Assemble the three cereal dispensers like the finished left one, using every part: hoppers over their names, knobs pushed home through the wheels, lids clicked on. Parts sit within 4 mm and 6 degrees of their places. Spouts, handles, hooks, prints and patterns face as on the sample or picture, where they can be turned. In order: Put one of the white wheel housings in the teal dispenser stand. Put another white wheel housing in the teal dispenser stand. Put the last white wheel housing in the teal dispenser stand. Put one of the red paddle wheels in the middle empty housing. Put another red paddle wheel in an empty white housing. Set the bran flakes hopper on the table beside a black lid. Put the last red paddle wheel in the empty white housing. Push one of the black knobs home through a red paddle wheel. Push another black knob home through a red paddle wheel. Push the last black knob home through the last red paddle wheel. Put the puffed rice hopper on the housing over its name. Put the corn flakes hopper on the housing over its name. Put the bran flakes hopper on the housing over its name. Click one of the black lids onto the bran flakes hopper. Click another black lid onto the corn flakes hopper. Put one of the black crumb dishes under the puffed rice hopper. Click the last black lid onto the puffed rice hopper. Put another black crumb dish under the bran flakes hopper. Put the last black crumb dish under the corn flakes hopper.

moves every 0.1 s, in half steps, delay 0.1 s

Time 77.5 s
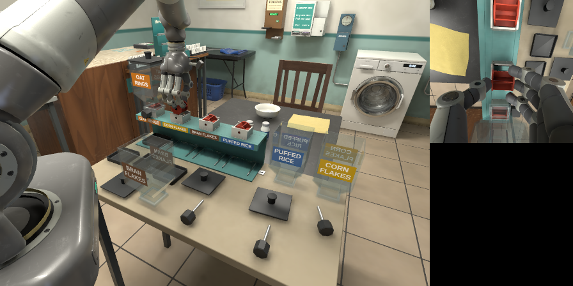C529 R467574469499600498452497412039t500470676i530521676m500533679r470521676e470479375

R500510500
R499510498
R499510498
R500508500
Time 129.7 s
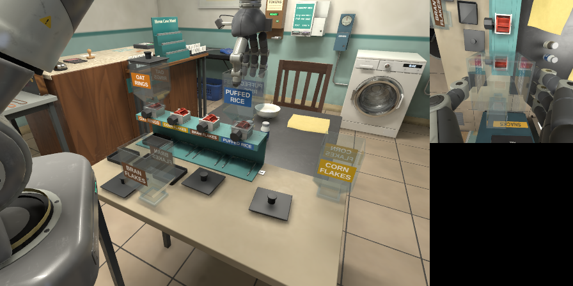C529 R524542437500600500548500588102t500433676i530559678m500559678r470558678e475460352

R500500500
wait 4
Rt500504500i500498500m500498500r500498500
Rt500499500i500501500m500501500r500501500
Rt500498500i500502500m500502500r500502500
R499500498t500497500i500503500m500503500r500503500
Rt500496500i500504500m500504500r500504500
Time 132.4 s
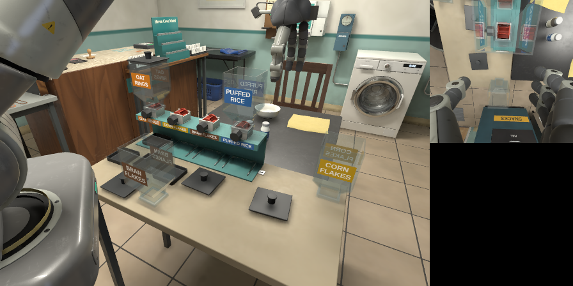C529 R551536422500600500548500588120t500427676i530571678m500571678r470571678e486464348

R582536454
R582536452
R582538452
R581540454
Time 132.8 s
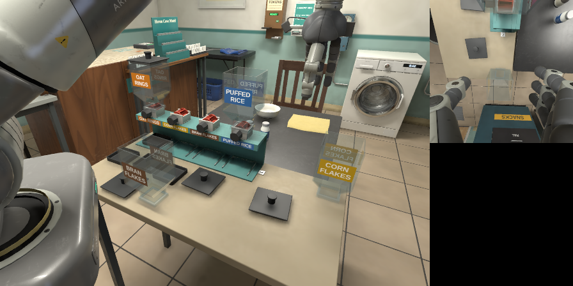C529 R569544411500600500548500587120t500427676i530571678m500571678r470571678e495472346

R574548459
R565558463
R551568472
R539576479
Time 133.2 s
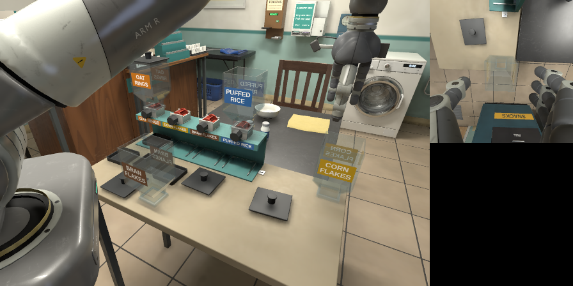C529 R586555402500600500549500587120t500427676i530571678m500571678r470571678e505483345

R521570489
R508552494
R502530499
hold
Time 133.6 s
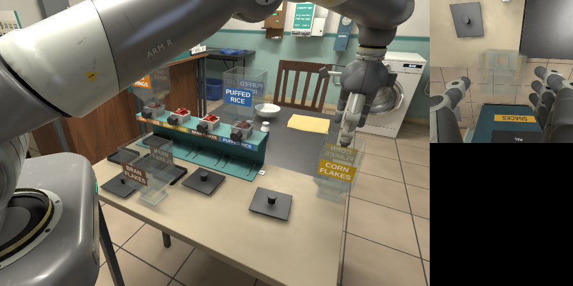C529 R591570398500600500549500587120t500427676i530571678m500571678r470571678e510489344

hold
hold
R498502501
R500512500
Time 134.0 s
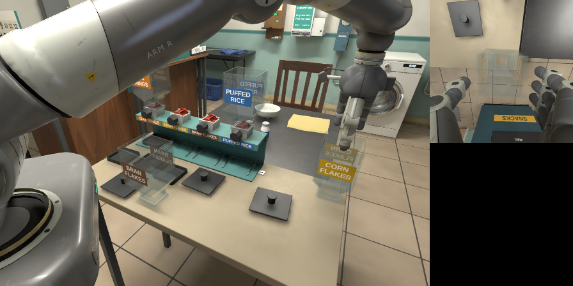C529 R591571398500600500549500587120t500427676i530571678m500571678r470571678e510489344

R500524500
R500534500
R500538500
R498534501
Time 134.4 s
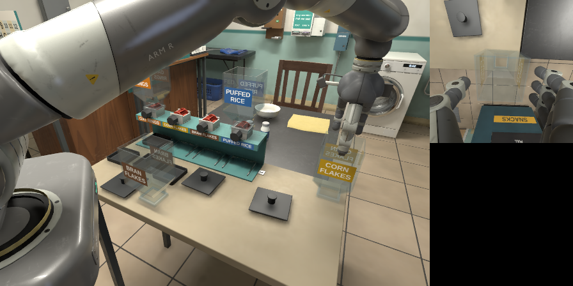C529 R591576399500600500549500587120t500427676i530571678m500571678r470571678e510491344

R498526501
R500514500
hold
hold
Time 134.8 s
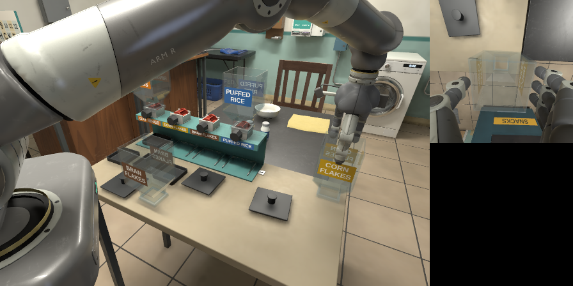C529 R591582399500600500549500587120t500427676i530571678m500571678r470571678e511492344

Rt500506500i500496500m500497500r500496500
Rt500512500i500489500m500489500r500488500
Ri500488500r500488500
Rt500501500i500499500m500501500r500499500
Rt500510501i500498501m500498501r500497501
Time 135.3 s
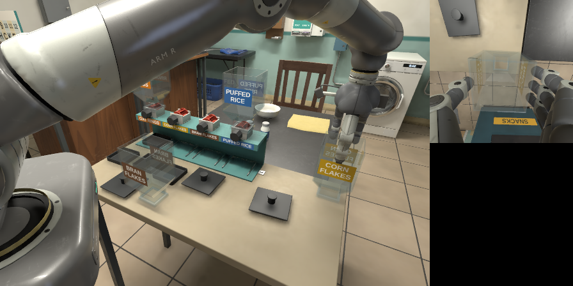C529 R591582399500600500549500587104t500435676i530562678m500563678r470562678e511492344

Rt500524500i500491501m500491501r500491501
Rt500534497i500483500m500482500r500483500
Ri500483500r500483500
Rt500532496i500480499m500482499r500480499
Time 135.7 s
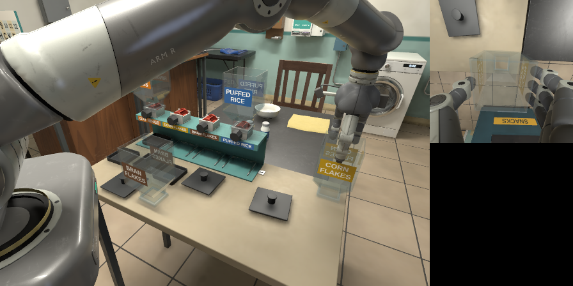C529 R591582399500600500549500587100t500439677i530563679m500563679r470563678e511492344

Rt500530496i500481499
Rt500529497i500483500m500484500r500482500
R500498500t500525498i500486500m500488500r500486500
R498482496t500521499i500489500m500490500r500488500
R495462489t500519499i500490500m500492500r500490500
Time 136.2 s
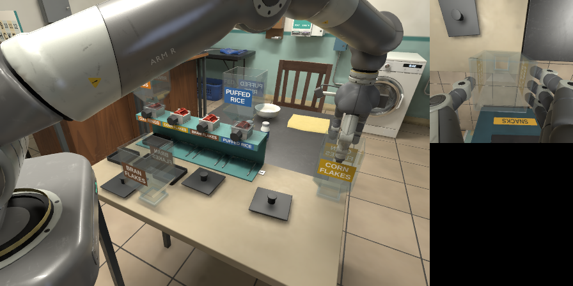C529 R591582399500600500549500587100t500438676i530561678m500561679r470561678e511492344

R480448463t500517499i500491500m500493500r500491500
R466446436t500515499i500492500
R460446422m500493500r500492500
R454446419t500514500
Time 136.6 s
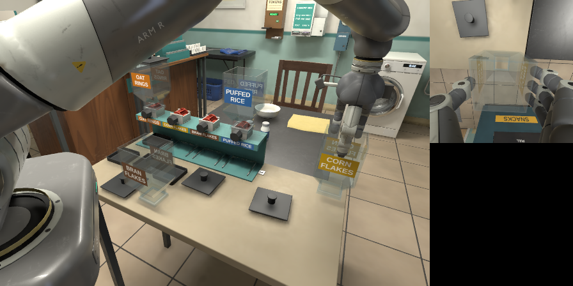C529 R587573391501600500549500587101t500438676i530562678m500562678r470562678e507479338

R448446424m500494500
R441444434
R430440454
R421440479
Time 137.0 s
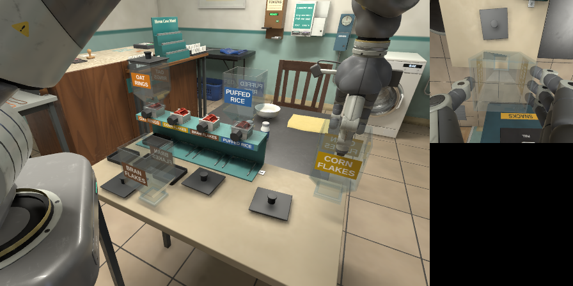C529 R575561375501600501549499587101t500437676i530562678m500562678r470562678e494461326

R415444506499500503500
R414448528
R415452541
R413454546
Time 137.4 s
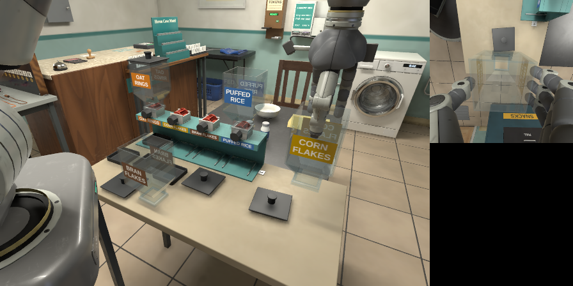C529 R557549375501600501549499587101t500437676i530562678m500562678r470562678e479449322

R414454548
R416454547
R418456546
R418456546
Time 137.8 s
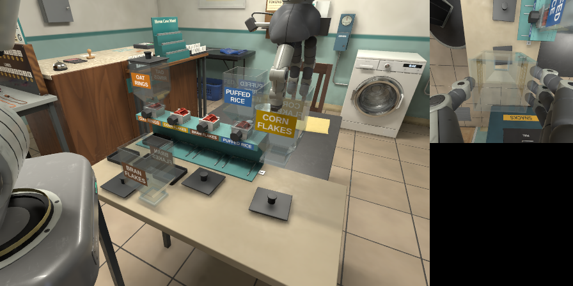C529 R538539385501600500549499587101t500437676i530562678m500562678r470562678e467443322

R418456546
R416456547
R415456545
R417454545
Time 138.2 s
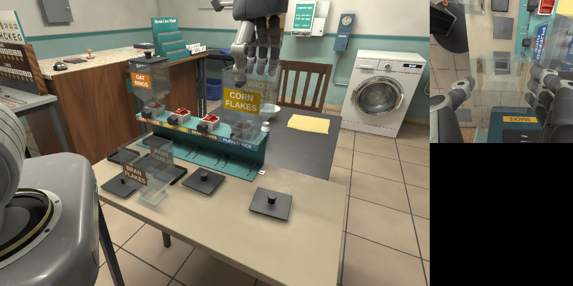C529 R520529396500600500549500587101t500437676i530562678m500562678r470562678e458440321

R418454546
R418456546
R416456547
R417456545
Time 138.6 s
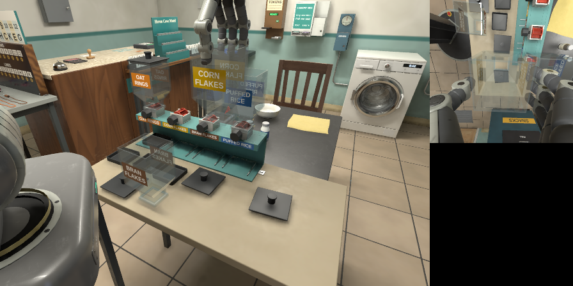C529 R501520406500600500549500587101t500437676i530562678m500562678r470562678e452439321

R417456545
R418456546
R418456546
R418456546
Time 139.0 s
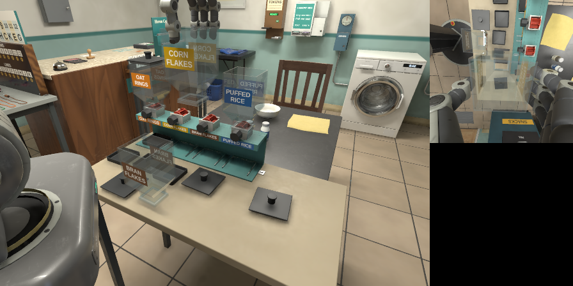C529 R483510417500600500549500587101t500437676i530562678m500562678r470562678e449439324

R415456545
R418460546
R423472555
R434488565
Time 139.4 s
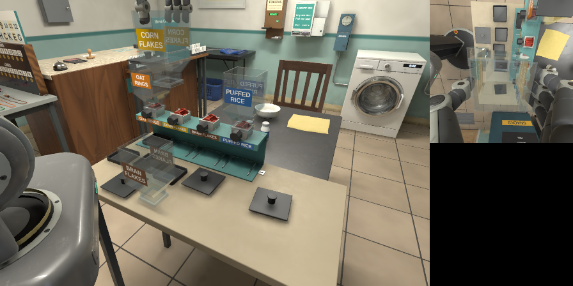C529 R464500427500600500549500587101t500437676i530562678m500562678r470562678e448440330

R458516570
R484542570i500493500e521534565
R507558562e526534556
R523564553
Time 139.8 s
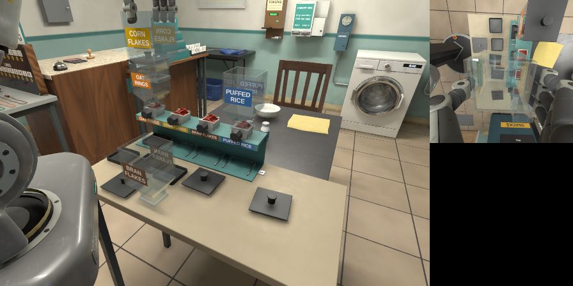C529 R454503442500600499549500587101t500437676i530562678m500562678r470562678e451447345

R526564550502498499500
R528564549
R529566548
R531566547
